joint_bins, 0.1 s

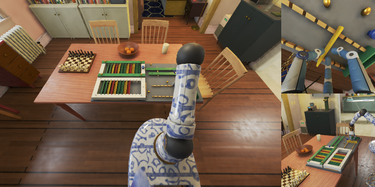R joints 4 46 -23 97 24 43 53, 522 -172 76, 0 -1 -100, -1 -100 1, 22, tips 0 -19 146, 16 9 146, -16 9 146. Torso joints 522. Base. Head 0 57. Camera 10 151 782, 54 0 -84, 0 -100 0

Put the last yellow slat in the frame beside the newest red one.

128 130 129 128 129 126 128 39 128 128 128 128 128 128 128 128 128 128 128 128 128 128 128
